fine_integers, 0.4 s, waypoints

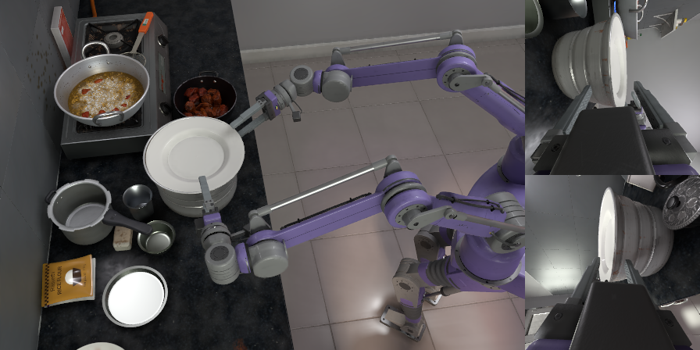R 668 301 163, 32 92 -24, -6 -24 -97, 46. L 608 525 164, 73 -63 -24, 17 -18 97, 80. Camera 92 1030 1213, 33 -49 -81, -83 -56 1
66822,30111,16347,-18001,2898,-2520,4612,60785,52532,16380,17005,7565,6185,8000

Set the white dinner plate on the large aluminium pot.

65748,26894,17396,-18011,2728,-2636,8000,58327,54632,17494,17009,7560,6186,8000
